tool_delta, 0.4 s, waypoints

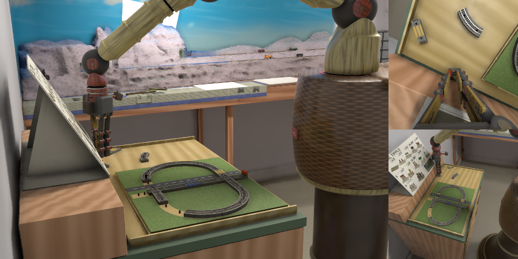R -310 403 1313, -2 100 -1, 77 1 -64, 18. Base. Camera 468, -1 25 97, 100 3 0

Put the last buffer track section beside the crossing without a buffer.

R501490512501500504500 B500500500
